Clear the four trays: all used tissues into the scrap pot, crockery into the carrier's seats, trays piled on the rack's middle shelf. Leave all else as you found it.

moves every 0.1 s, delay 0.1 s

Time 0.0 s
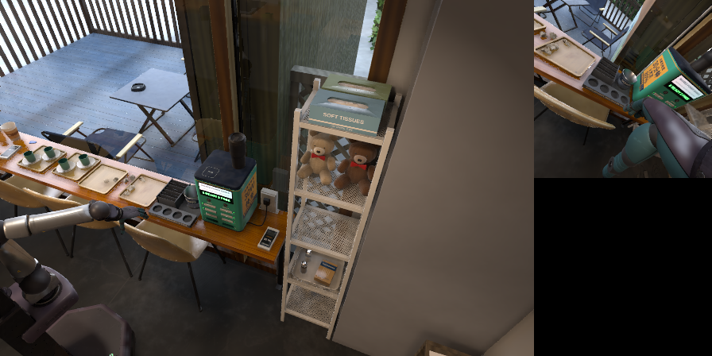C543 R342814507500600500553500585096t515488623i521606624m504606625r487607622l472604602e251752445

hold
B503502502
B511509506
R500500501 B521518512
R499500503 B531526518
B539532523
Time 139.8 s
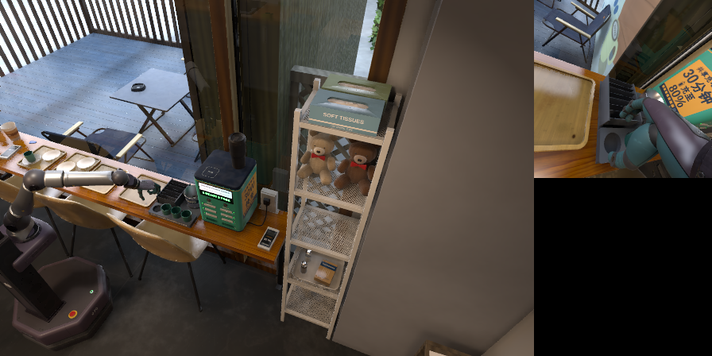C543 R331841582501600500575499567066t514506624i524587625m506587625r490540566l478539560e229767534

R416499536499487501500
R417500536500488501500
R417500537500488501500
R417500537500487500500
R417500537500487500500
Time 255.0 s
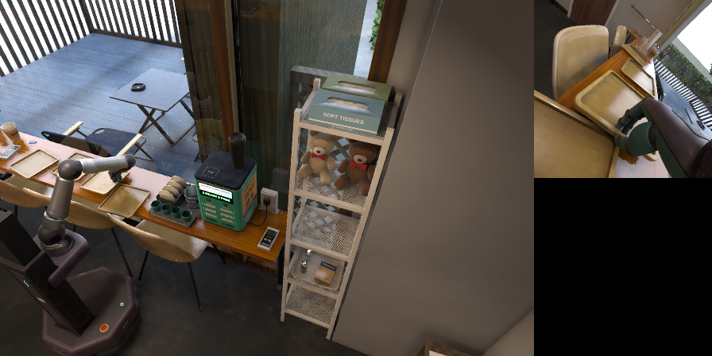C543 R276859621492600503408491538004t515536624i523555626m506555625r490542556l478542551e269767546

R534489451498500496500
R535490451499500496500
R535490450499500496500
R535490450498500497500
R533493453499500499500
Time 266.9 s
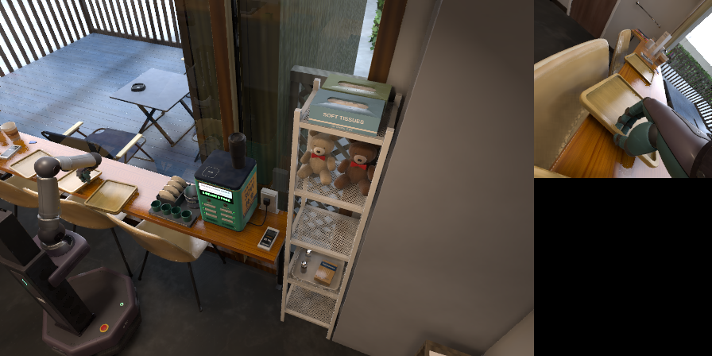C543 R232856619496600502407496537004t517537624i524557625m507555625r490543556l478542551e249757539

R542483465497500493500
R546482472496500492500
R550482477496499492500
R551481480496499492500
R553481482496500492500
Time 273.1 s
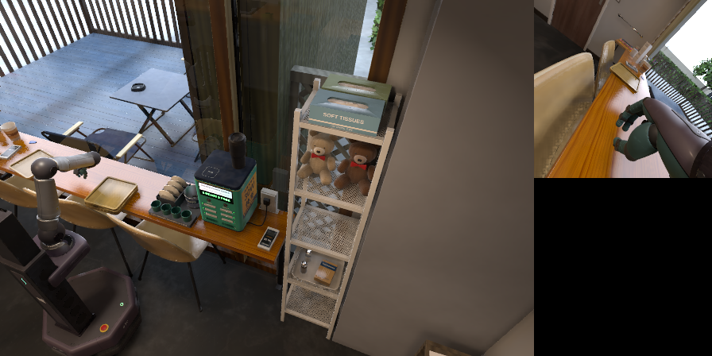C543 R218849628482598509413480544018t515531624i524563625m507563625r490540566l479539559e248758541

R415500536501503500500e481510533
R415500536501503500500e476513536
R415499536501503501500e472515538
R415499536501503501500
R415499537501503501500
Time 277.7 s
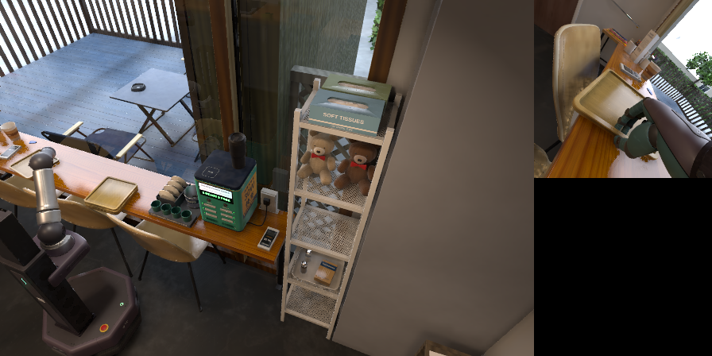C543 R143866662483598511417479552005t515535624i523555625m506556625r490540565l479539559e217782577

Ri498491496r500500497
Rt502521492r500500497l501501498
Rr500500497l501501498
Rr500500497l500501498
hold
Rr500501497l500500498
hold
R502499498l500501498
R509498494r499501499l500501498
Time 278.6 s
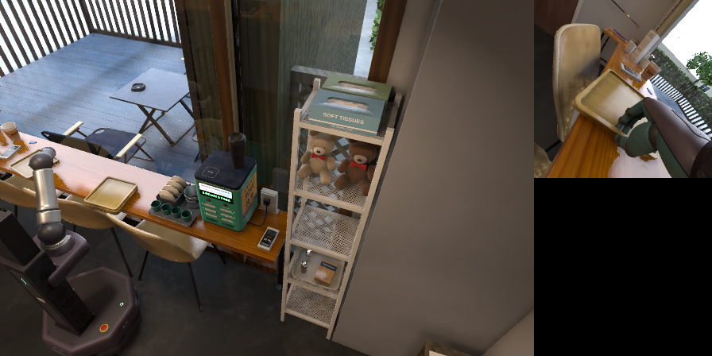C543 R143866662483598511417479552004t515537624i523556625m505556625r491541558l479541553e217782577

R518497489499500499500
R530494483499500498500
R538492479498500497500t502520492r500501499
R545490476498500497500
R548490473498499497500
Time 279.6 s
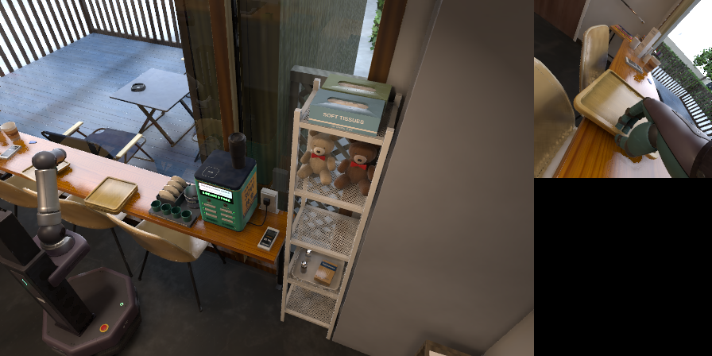C543 R173861646489599507415487550004t515537624i523556625m505556625r490542556l478542551e235766561

R566488463497495495500
R567488463497495495500
R568488463497494495500
R568488463497494495500
R568488463497494495500
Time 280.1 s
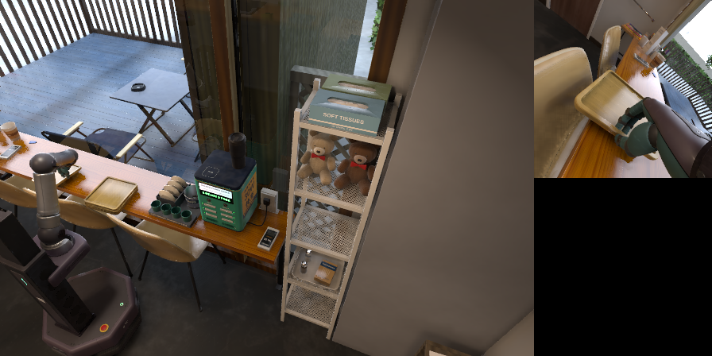C543 R200857631496600503411495544004t515537624i523556625m505556625r490542556l478542551e243759546

R567487463497495495500
R567486464497495494500
R564484467497496493500
R563482470496496492500
R559479473495497490500
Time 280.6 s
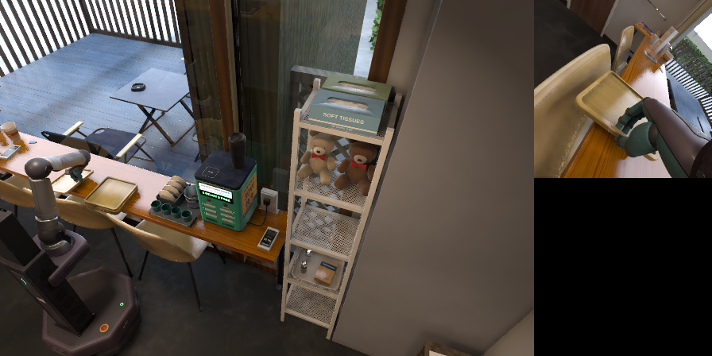C543 R226852617503600500408503539004t515537624i523556625m505556625r490542556l478542551e244755534

R557476477494498488500
R554473479494499486500
R553471482494500485500
R552469483494500485500
R551469484494500485500t501519493i498489496r500501499
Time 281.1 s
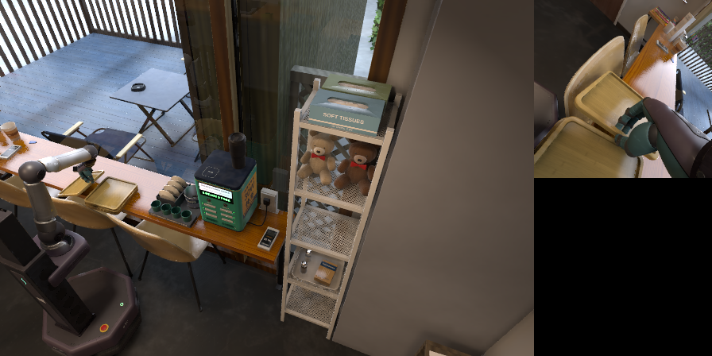C543 R249842608520598492409521536004t515537624i523556625m505556625r490542556l478542551e242754527

R550469484494500484500
R548472484495500486500
R539486487498500495500
R528503490502500507500
R523524492507500521500
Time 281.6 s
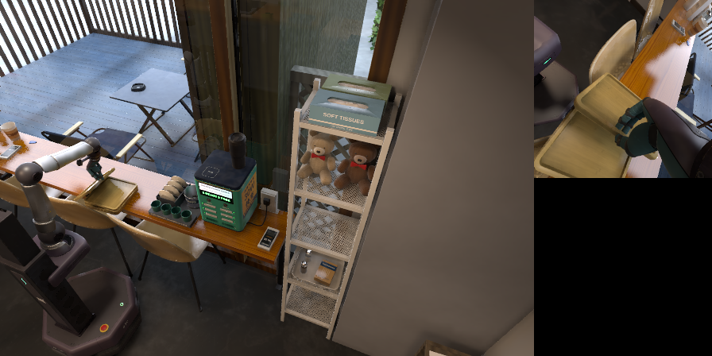C543 R268833602535593487414537534004t514537624i523556625m505556626r490543556l478542551e242753525

R523539492512500532500
R526549491515500538500
R526550491516501539500
R519537493513501529500
R511521496508501517500
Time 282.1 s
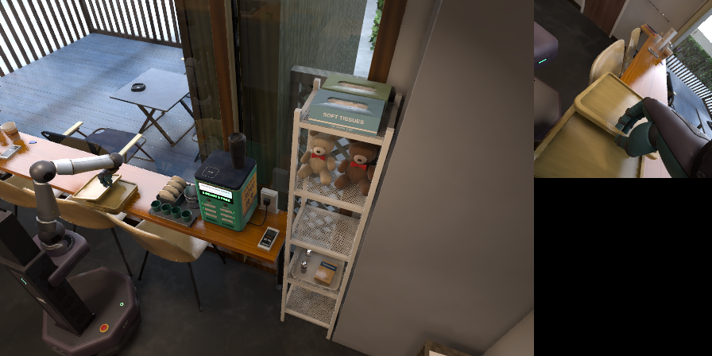C543 R275849600492600502407492536004t514537624i523556625m505556625r490543556l478542551e259758535

hold
R502502498
R507500497501500502500
R515499495501500504500e510506506
R526499492502500507500e518510508
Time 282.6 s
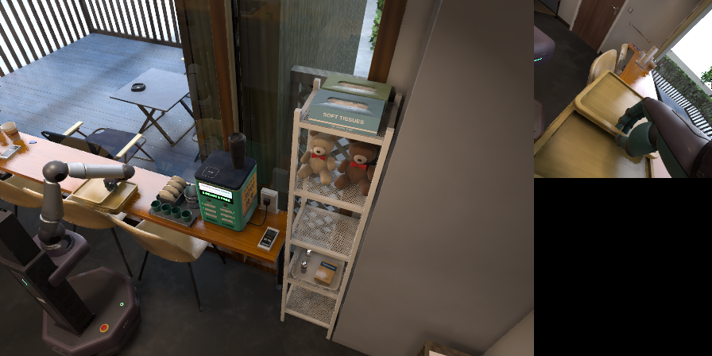C543 R277853599481598508409480535004t514537624i523556625m505556626r490543556l478542551e263760537

R533499489503500509500
R537499487503500508500
R536498487
R533498488501500502500
R530499490499500498500
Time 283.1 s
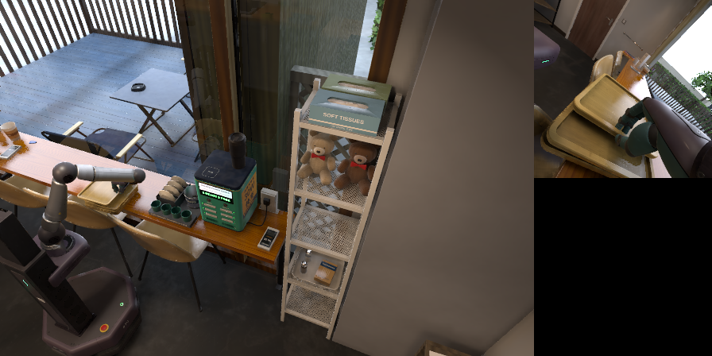C543 R290852595472596511411470535005t514537624i523556625m505556626r490543556l478542551e272765539

R522502492498500495500
R514504495497500492500
R506504497
R502502499498500495500
R500501500
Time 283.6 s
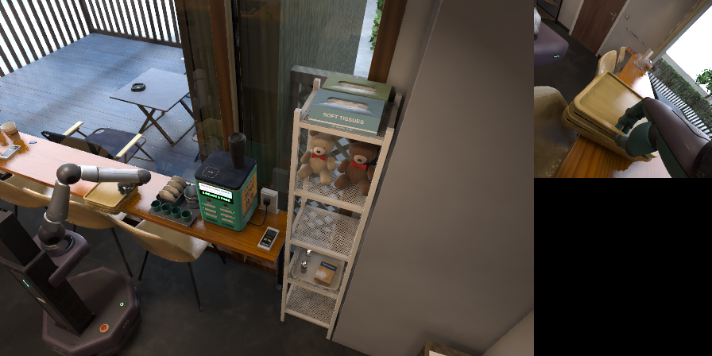C543 R298854593479597508409477535004t514537624i523556625m505556626r490543556l478542551e273766539

hold
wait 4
R499499499
R498499499
hold
hold
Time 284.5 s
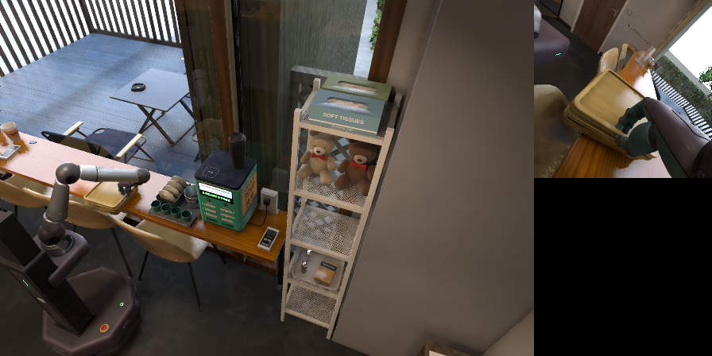C543 R297854593481598507409479536004t514537624i523556625m505556625r490543556l478542551e272765539

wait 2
R500500499t501510497i499495498m500494497
Rt500499500i500499500m500499500
Rt500498500i500502500m500502500
Rt500497500i500504500m500505500
Rt500495500i500507500m500507500r500499502l500499501
Rt501496500r500497503l501497503
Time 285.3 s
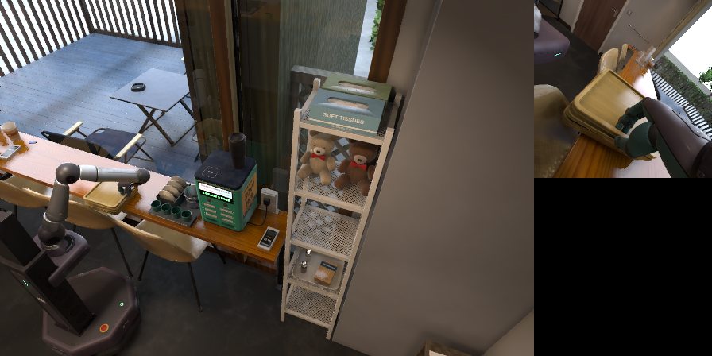C543 R297854593480598507409479536011t514533624i523559625m505559625r490543556l478542551e272765539

Rt501498500i501503500m501503500r500498506l500498505
Rr500499504
R499495500m501500500l500500502
R499486500r500500502l501500502
R500478500499504500500
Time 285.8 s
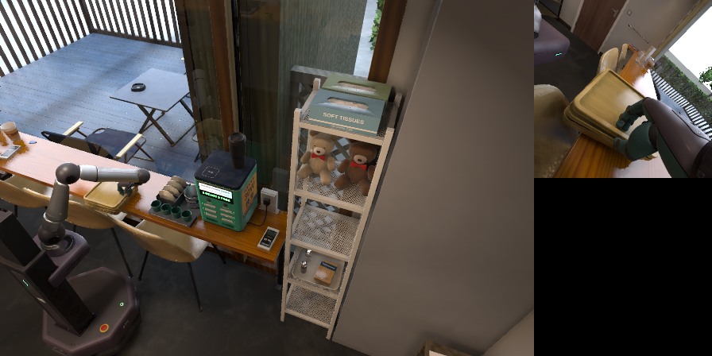C543 R297854593480598507409479536018t515530624i524563625m506564626r490540562l478539556e272765539

R501472500495512501500r500500502
R503473501490524502500r500500502l500500502
R505479503484537503500r500500502
R507486504480548504500r500500502l500500502
R508490504478554507500
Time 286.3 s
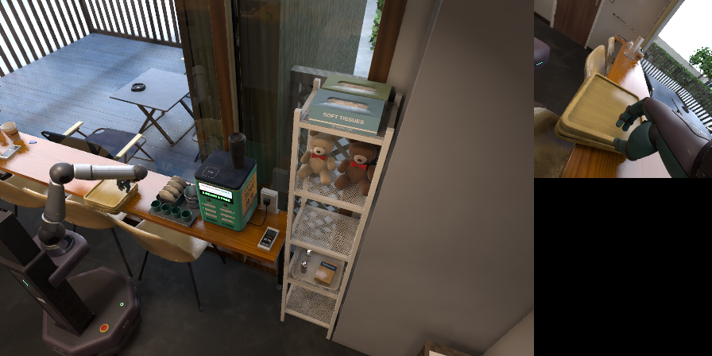C543 R298844594480598501423483561018t515530624i524563625m507564626r490540565l479539559e266761535

R509492504479558510500
R510493503480560512500
R510494502482561514500
R510494501484561516500
R510494501487561519500
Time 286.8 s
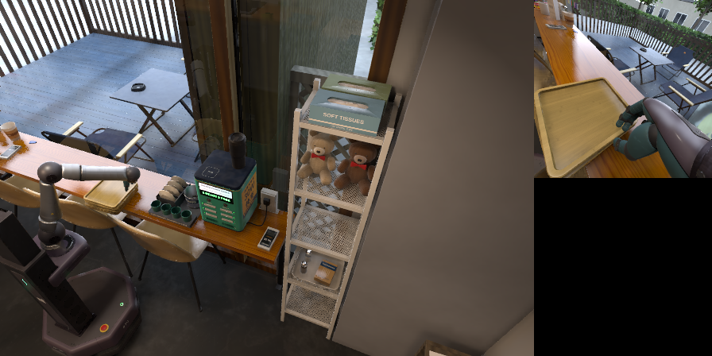C543 R302842595463593496492502600018t515530624i524563625m507564626r490540566l479539560e256757531

R511494500489560521500
R511495499491560523500
R510495499493560525500
R509495498496559526500
R508495498499559528500
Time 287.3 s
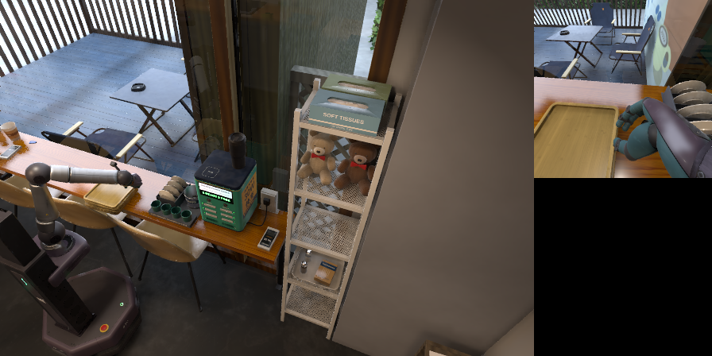C543 R305839596443578524564525572018t515530624i524563625m507564626r490540566l479539560e247754526

R507496498502557530500
R507497497504556532500
R506497497506555534500
R505497498508555535500
R504497499511553536500
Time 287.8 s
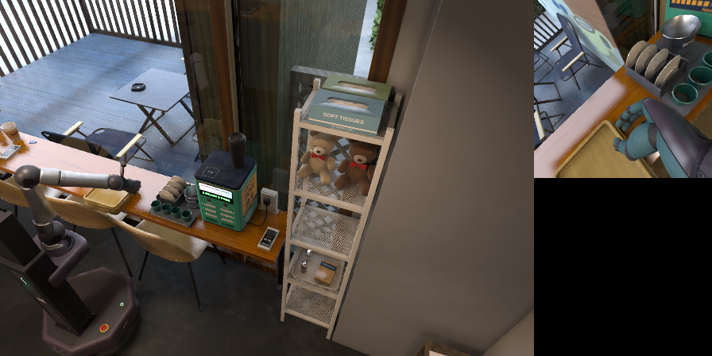C543 R308837598452552570581557513018t515530624i524563625m507564626r490540566l479539560e240753520

R503498499514552537500
R503498500517550538500
R502498500520548539500
R502498501522546540500
R502498502524545541500
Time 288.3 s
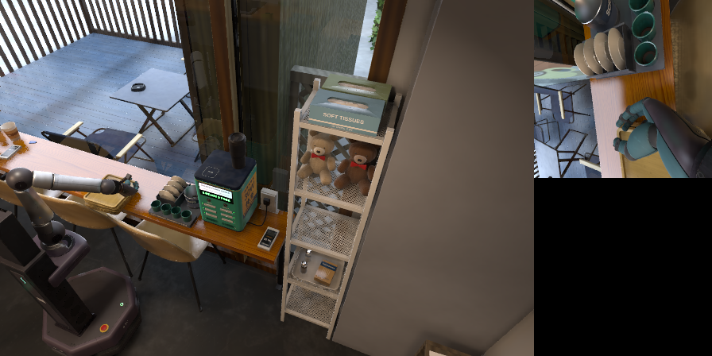C543 R311834599495518598539591485018t515530624i524563625m507564626r490540566l479539560e236752515

R502498502521537534500
R501498502515524523500
hold
hold
hold
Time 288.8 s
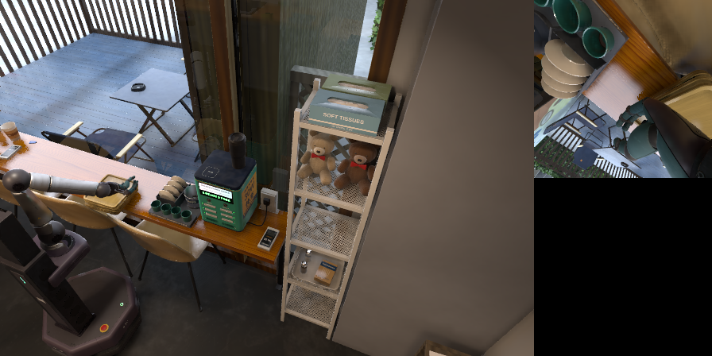C543 R313833600530500595501600500018t515530624i524563625m507564626r490540566l479539560e235752514

R500500499
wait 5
R501500499
hold
hold
hold
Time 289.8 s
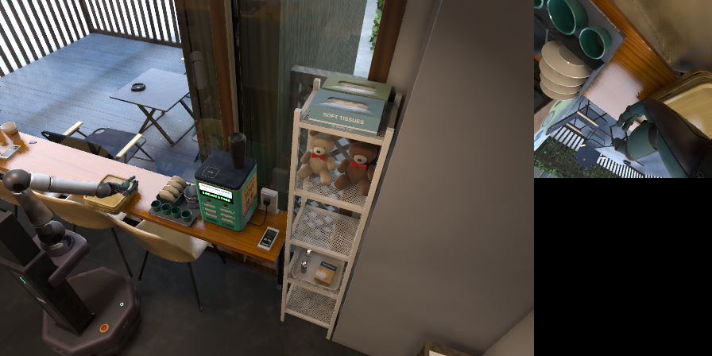C543 R313833600531500595500600500018t515530624i524563625m507564626r490540566l479539560e235752514

hold
B498502500
B490507500
B480515500
B470523500
B462529500
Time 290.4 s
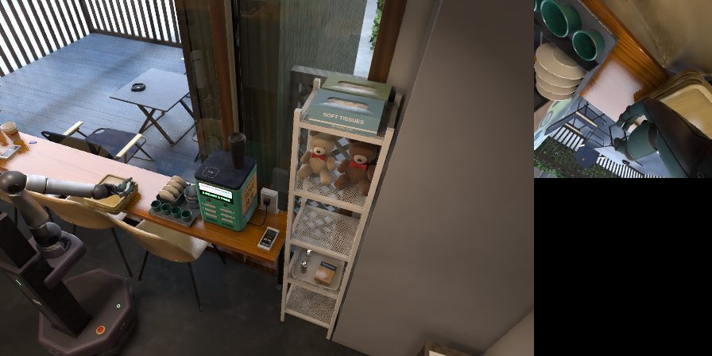C543 R305833595530500595500600500018t515530624i524563625m507564626r490540566l479539560e227752509

B455533500
B451535501
B450536501
B451536500
B453535500
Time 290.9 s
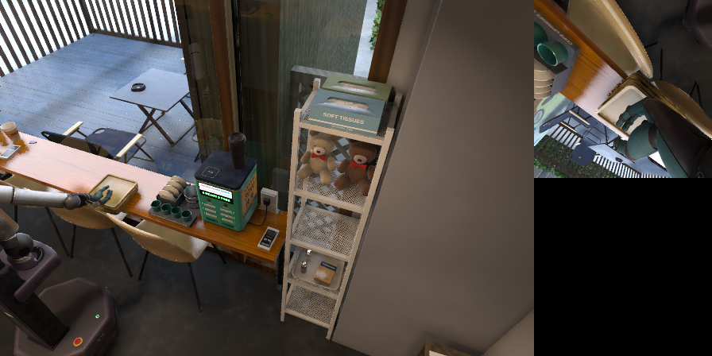C543 R277833577530500595500600500018t515530624i524563625m507564626r490540566l479539560e199752491

B458531500
B465526500
B474519500
B484512500
B494504500
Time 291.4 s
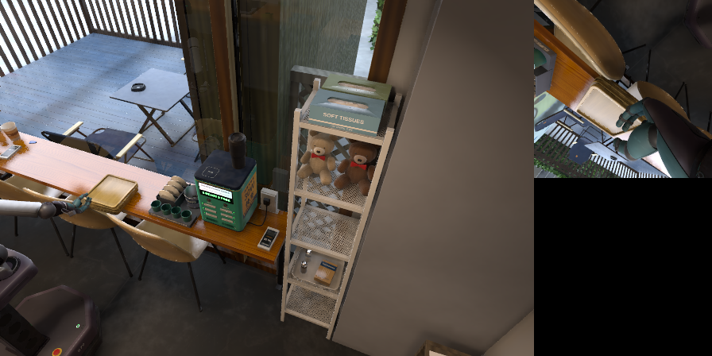C543 R258833565530500595500600500018t515530624i524563625m507564626r490540566l479539560e181752480

hold
hold
hold
hold
hold
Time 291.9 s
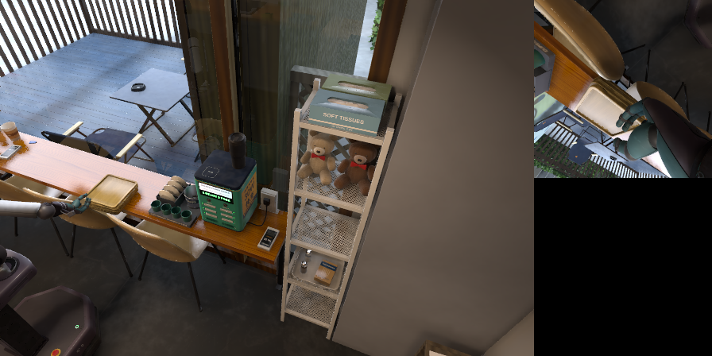C543 R259833566530500595500600500018t515530624i524563625m507564626r490540566l479539560e181752480

Rt500496501i500506502m500502500r500500501
Rt500483502i500520503m500513502r500497512l501499504
Rt500469501i499533501m499528502r498512540l501500525
Rt501465498i497533497m498532501r496547553l497524545
Rt501474496i497522495m498523499r497564539l492558538
Rm498516497r499552513l492561515
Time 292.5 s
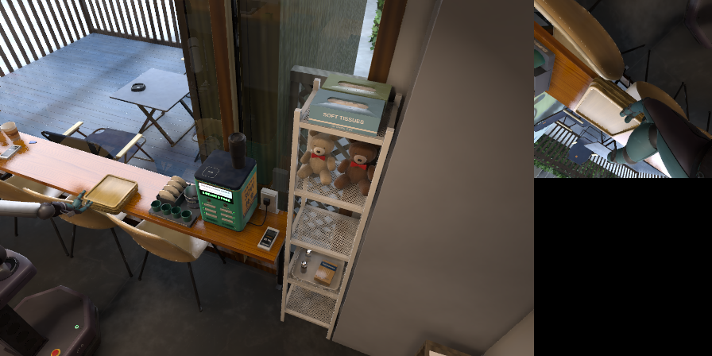C543 R259833566530500595500600500087t515496625i522600626m505595628r487568618l477550600e181752480

Rr501521499l496536497
Rr501509498l500512495
Rl501506497
hold
hold
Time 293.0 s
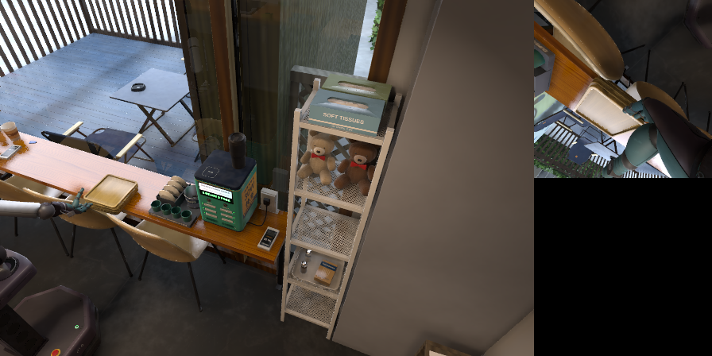C543 R259833566530500595500600500096t515487623i520602625m504606625r488607622l472604602e181752480

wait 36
R502511500t500510502i500497500m500495500r500495500l500497502
R504523501500501500500
R506540503m500495500r500495500l500497502
R507550504500502500500m500495500r500495500l500496502
R507556505500502500500i501504498r500495500
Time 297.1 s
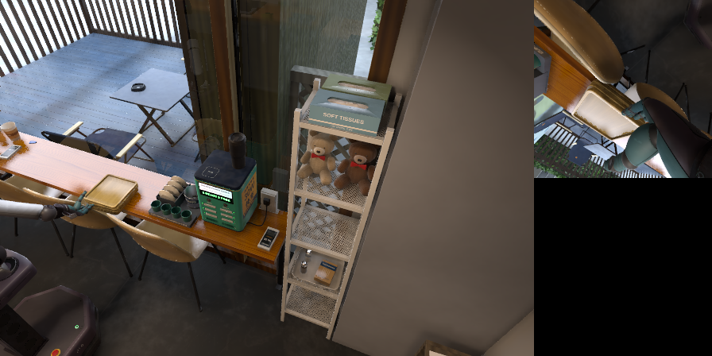C543 R260841567531500595500600500086t516497625i520595627m504600625r488601622l472601604e187753488

R507555506500502500500t499499500i501506498m500499500
R507547509t500510501i500503499m500498500l500499501
R507537513t499500500i500505498m500499500
R508523520t500498499i500504498
R509513527
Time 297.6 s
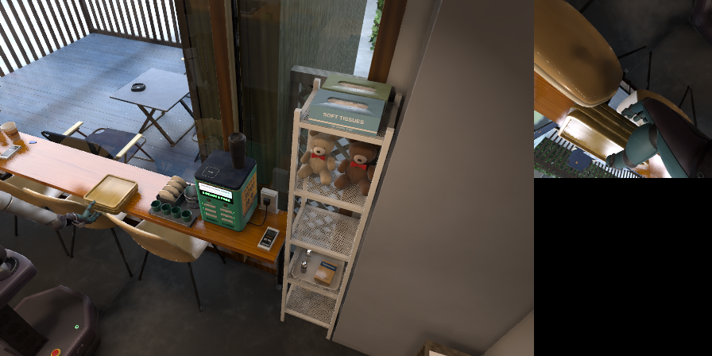C543 R263860570533500594500600500081t515500625i521595627m504597625r488597622l472597606e201758504

R510505530
R510502531
R509500527
R507500522t500508501m500498500
R505499514t501522501i500498500m500494500r500498500l500499500
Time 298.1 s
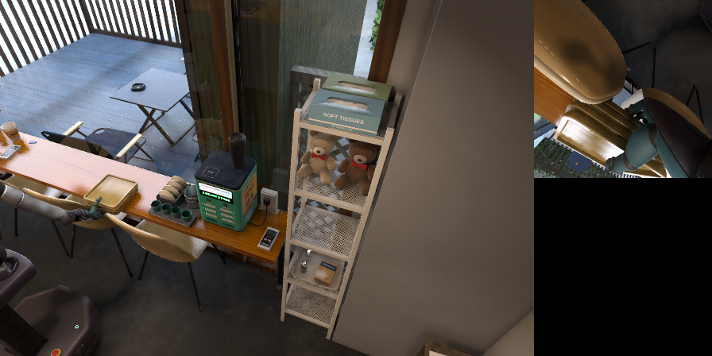C543 R267863582533500594500600500084t515497624i521596627m504597625r488597622l472596607e204762511

Rt501523500i500496501m500494500
Rt500491499i501503497m500502500r500501500l500502499
Rt499493499i501509497m500495500r500495500l499499501
R500499500i500510497m500495500
Rt500498500i500506499m500495500l500499500
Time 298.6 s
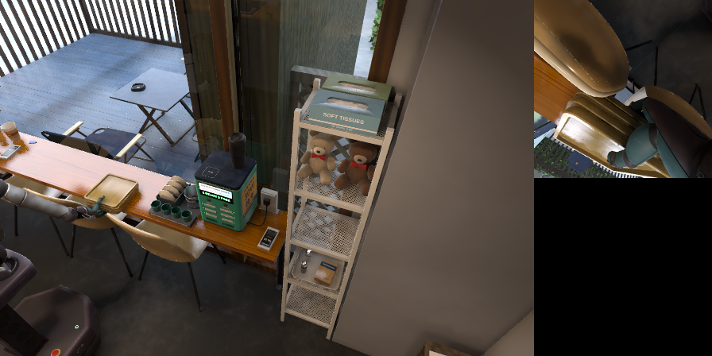C543 R268863585533500594500600500076t515505624i521600625m504590625r488593622l472596607e205762512

Rm500495500r500495500l500501500
Rm500495500r499495500l500502499
Rm500495500r499495500
Rt500509500i500492502m500498500r500501500l500494502
Rt501524498i499484503m500495499
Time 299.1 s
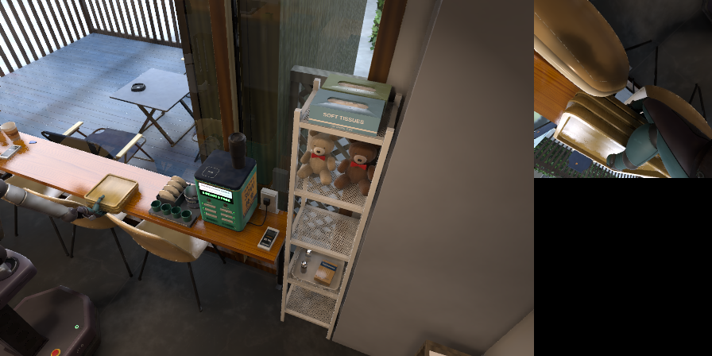C543 R268863585533500594500600500077t515503625i521604625m504585625r487586622l472596606e205762512

Rt502538494i499478503m500491498
Rt503534492i499481501m500489498
Rt502531490i500485499m500480496r500498500l500493502
Ri500485497m500479496r500492500l500491502
hold
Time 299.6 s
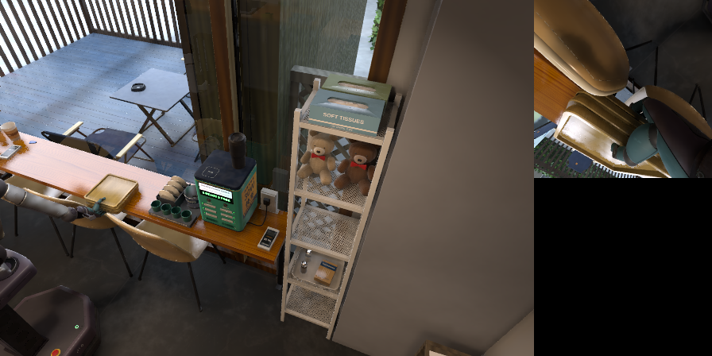C543 R268863585533500595501600500049t516521623i520585627m504584625r488587622l472590608e204762512

Rt502531490m501480496
Ri500487499m501481496r500495500
hold
hold
hold
Rr500495499
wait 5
Rt501531491l500497501
hold
hold
hold
Rl501497501
hold
hold
hold
Rl500496501
Rr501495500
Rt500531491
Rl500497501
hold
hold
hold
hold
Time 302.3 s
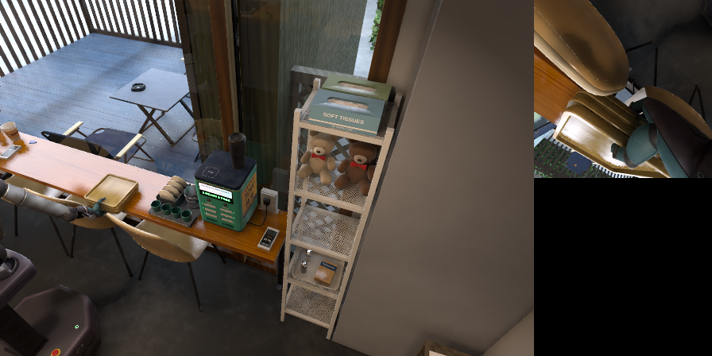C543 R268863585533501595501600499048t516520623i521584626m504583625r488584621l473591608e204762512

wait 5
Rl501497501
hold
hold
Rr500496499
hold
hold
hold
Rr500495500
hold
hold
hold
Rl501497501
R500496498
R499490497503500500500
R499480496505501500500t500530492
R498467495506502499500
R498456494t499528492i500485499m501479495
R498449493505503499500t497526492i501482499m501477495
R501450489504503499500t496525493i501481499l500499500
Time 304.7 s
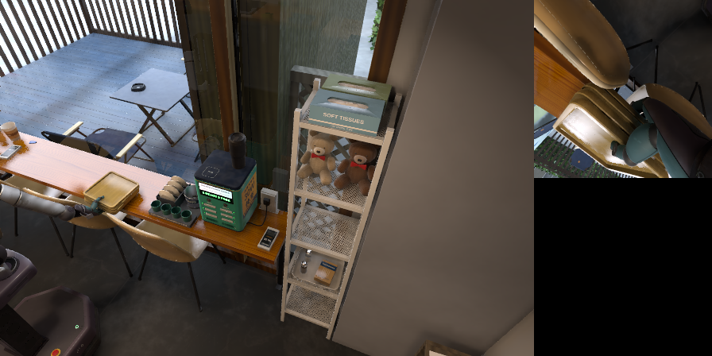C543 R268854583534498594501600502048t518524623i520587626m504586625r487585622l473589609e199758503

R505454483
R513462473503502499500t496526492
R520470464t496526492l500499500
R526477456
R530482451
